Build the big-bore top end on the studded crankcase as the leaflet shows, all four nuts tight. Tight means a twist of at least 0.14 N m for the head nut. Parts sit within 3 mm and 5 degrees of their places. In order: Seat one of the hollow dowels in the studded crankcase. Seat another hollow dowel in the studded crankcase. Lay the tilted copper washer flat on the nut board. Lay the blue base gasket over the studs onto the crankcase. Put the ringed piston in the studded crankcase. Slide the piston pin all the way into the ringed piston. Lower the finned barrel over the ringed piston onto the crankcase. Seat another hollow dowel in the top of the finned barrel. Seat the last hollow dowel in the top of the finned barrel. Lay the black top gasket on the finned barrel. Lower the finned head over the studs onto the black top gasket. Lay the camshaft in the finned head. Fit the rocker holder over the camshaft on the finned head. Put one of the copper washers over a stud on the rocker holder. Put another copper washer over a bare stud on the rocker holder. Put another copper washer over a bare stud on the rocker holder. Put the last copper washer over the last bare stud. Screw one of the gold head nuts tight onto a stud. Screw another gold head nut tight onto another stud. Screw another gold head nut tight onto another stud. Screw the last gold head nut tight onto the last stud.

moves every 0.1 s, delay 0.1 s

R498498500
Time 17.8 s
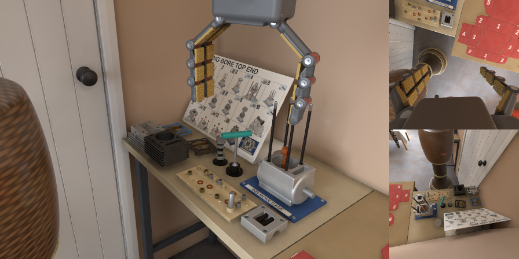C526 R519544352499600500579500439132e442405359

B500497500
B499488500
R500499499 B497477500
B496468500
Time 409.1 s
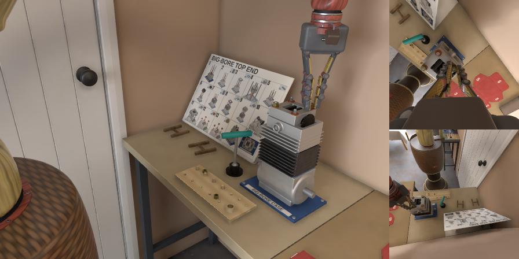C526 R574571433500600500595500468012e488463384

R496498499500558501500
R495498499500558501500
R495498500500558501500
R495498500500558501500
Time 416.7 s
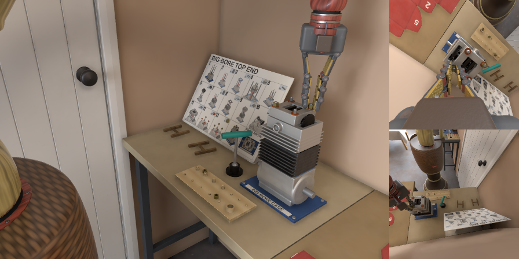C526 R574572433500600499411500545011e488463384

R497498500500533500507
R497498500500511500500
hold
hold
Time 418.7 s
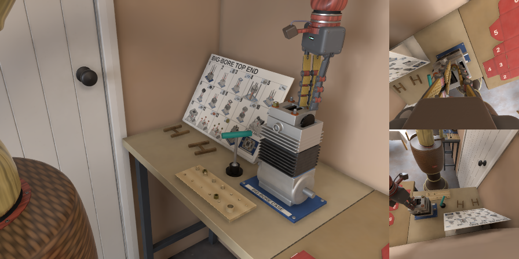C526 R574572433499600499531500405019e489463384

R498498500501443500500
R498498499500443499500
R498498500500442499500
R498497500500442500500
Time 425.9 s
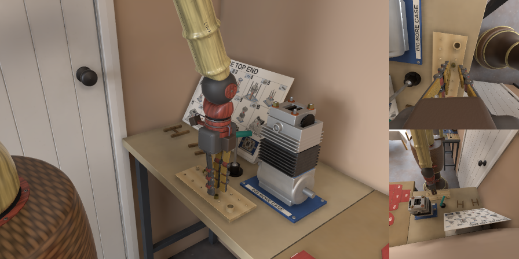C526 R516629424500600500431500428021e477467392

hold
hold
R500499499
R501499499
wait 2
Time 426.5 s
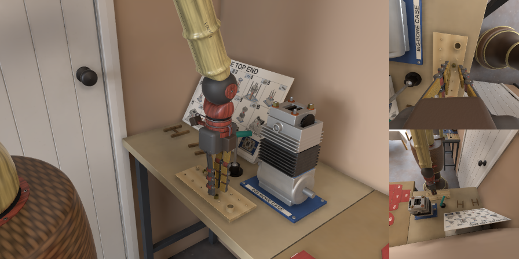C526 R517629424500600500431500428021e477468392

hold
R499501499500496500500
R499505500500492500500
R500510500
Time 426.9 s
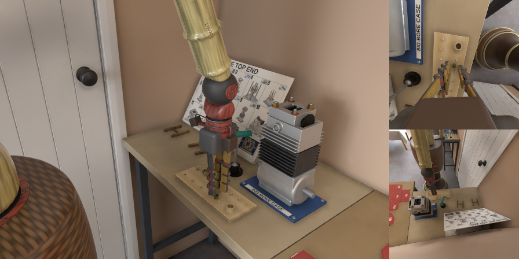C526 R517630424500600500435500424021e478469393

R500511499
R499507499
hold
hold
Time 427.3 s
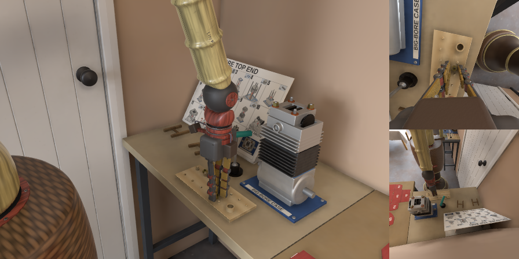C526 R517634424500600500436500423021e479471394

R500498499500499500485
R500498499
hold
hold
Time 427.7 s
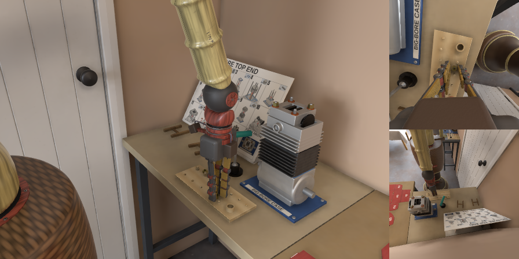C526 R517634424500600500436500423021e479471394

hold
hold
hold
hold
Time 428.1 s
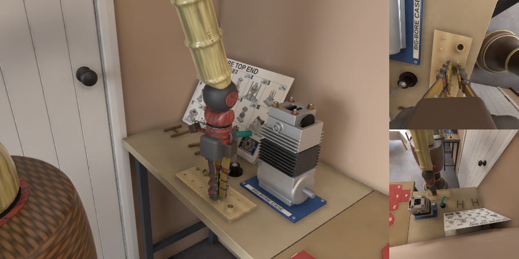C526 R517634424500600500436500423012e479471394

hold
hold
hold
hold
R499487499
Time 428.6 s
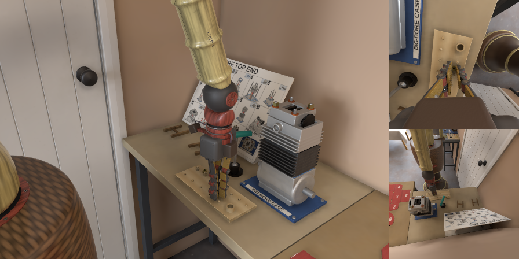C526 R517634424500600500436500423011e479471394

R499474500500496500500
R499462500500480500500
R499457499499463500500
R500455499499454500500
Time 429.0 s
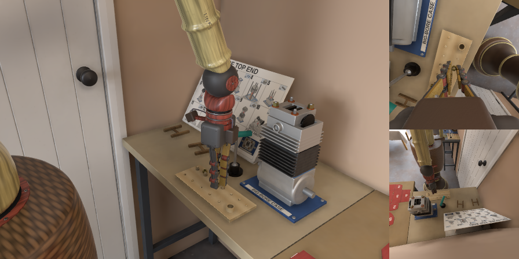C526 R517622424500600500454500411011e475464391

R500456500500452500500
R499456500500452500500
R499455499499452500500
R499455499499452500500
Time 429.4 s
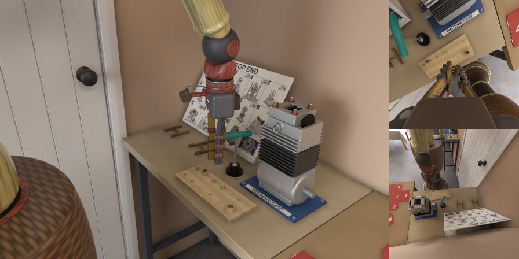C526 R517603424501600501524500403011e467452384

R500455500499452501500
R501455500499452501500
R503456501500452500500
R508458503500451500500
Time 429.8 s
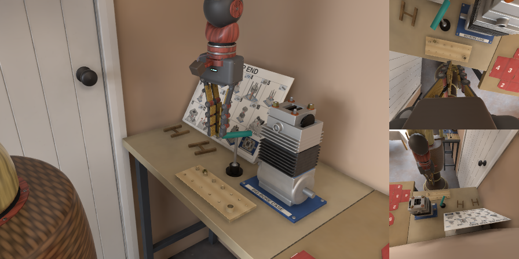C526 R517584425500600500582500443011e459443378

R514460505500451500500
R522466509499452500500
R529472512499452500500
R534482515500452500500
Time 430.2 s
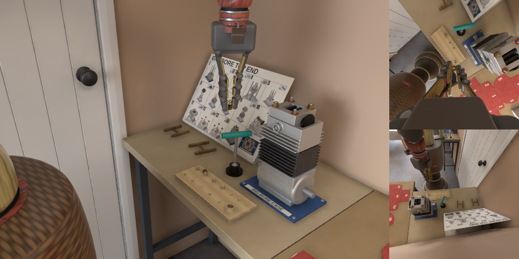C526 R527567429500600500597501522011e458439375

R537489516501452500500
R539494516501452499500
R539497516500452499500
R538499516500451499500
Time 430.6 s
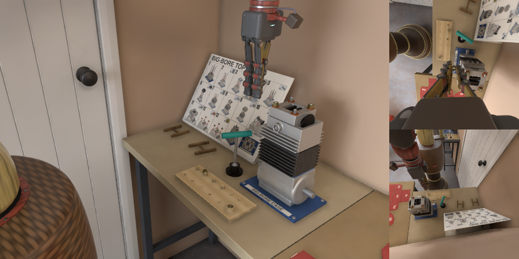C526 R544564436499600499558501581011e469446381

R538499516501451499500
R538498516501453499500
R536499515501455499500
R526503511501465499500
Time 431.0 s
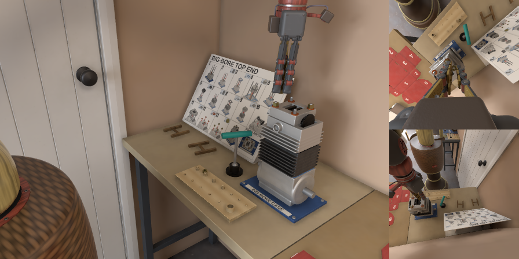C526 R559564443499600499499501600011e478454386

R516507507501477499500
R506504503500488499500
R500500500500496499500
hold
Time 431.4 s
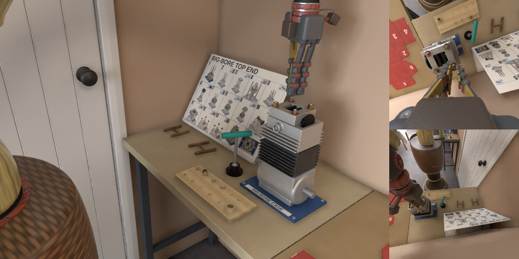C526 R566567445499600499469500595011e484461389

hold
hold
hold
R498498500
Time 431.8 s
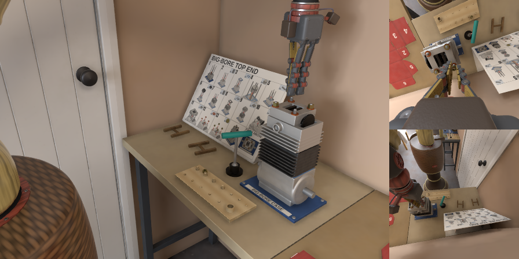C526 R566567445500600500469500595011e484461389

R497498500
hold
hold
hold
hold
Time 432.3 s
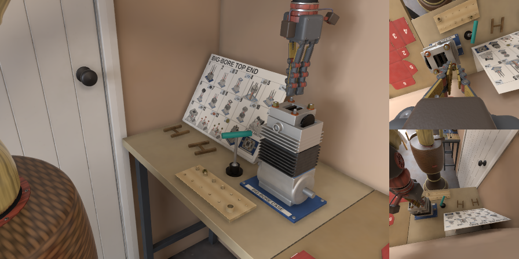C526 R565567445500600500469500595011e484460389

R499500499
R499505499
R499509499
R498506500
hold
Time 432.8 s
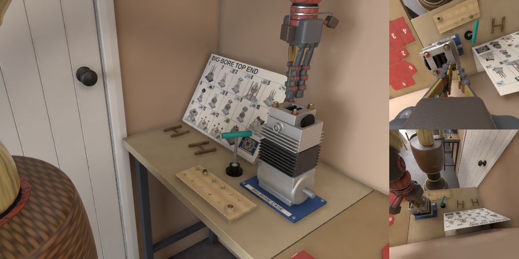C526 R565570445499600499469500595011e484461390

hold
R498501500500524500500
R498501500500549500500
R498501500500558500500
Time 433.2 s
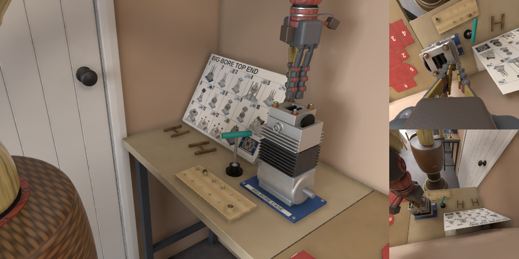C526 R565570445500600500483500598011e485462390

R498501500500558500500
R498501500500559500500
R498501500500559500500
R498501500500559500500
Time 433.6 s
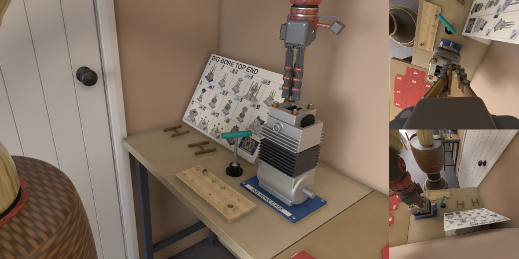C526 R566570445500600500572501569011e485462390

R498501500500559500500
R498501500500558500500
R498501500500558500500
R498501500500559500500
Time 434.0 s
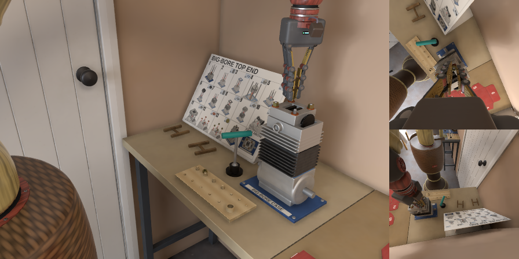C526 R566570445500600500600500500011e485462390

R498501500500559500500
R498501500500559500500
R498500500500559500500
R498500500500558500500
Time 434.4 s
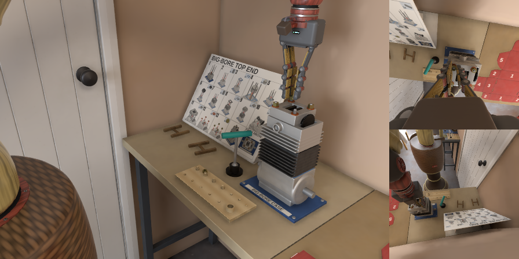C526 R566570445499600500564500423011e485462390

R498500500500558500500
R498501500500559500500
R498501500500559500500
R498500500500559500500
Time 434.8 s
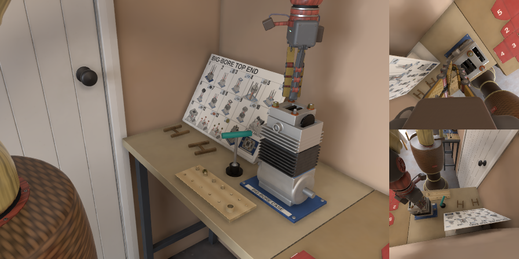C526 R565570445499600500471500404011e485462390

R498500500499559500500
R498500500499559500500
R498500500500558500500
R498500500500558499500
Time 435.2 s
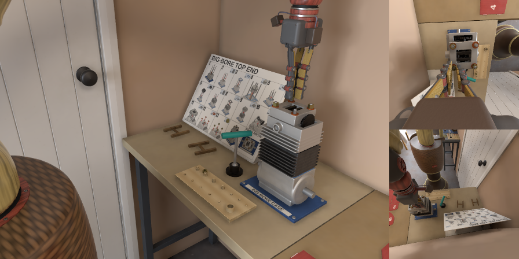C526 R565570445499600499408499461011e485462390

R498500500500559499500
R498500500500559500500
R498500500500555500510
R498500500500534500507
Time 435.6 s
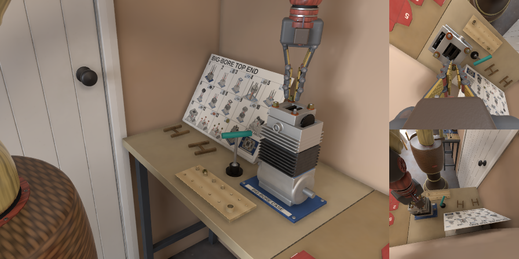C526 R565570445499600499407500536011e485462390

R498500500500512500500
hold
R498499500500497499500
R498497499500476499500
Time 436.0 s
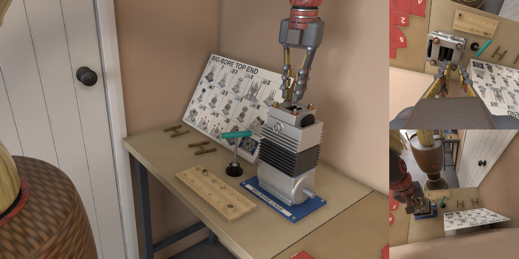C526 R565571445499600499421500562020e484462390

R498497499500454500500
R498498499500444500500
R499499499500443500500
R499499499500442500500
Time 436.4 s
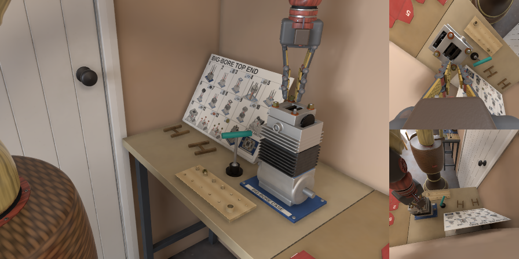C526 R565571445500600499400500499018e484462390

R498499499500442501500
R498498499500442500500
R499498500500443500500
R498498500500443500500
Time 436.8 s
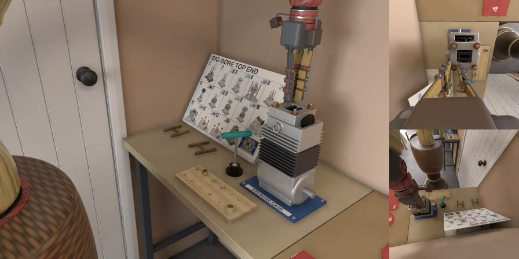C526 R565571445500600499436499423018e484462390

R498498499500442500500
R499498499500442500500
R499498499500442500500
R499499500500442500500
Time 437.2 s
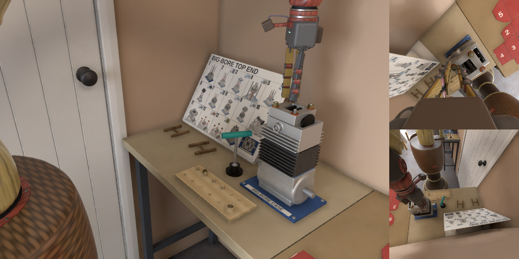C526 R565571445500600499507499400018e484462390

R499498500500442500500
R498498500500443500500
R498498500500443500500
R498498500500442500500
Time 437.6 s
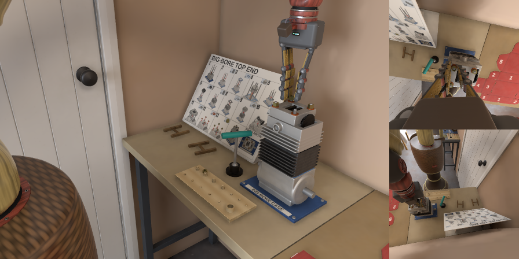C526 R565571445500600500581500441018e484462390

R499498500500442500500
R499498500500442500500
R499499499500442500500
R498498499500443500500
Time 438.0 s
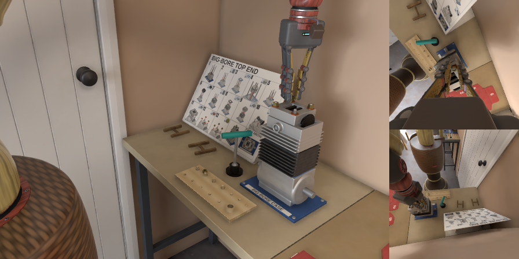C526 R566571445499600499597501524018e485462390

R498498500500443500500
R498498500500442500500
R498498500500446500489
R498498500501467500500
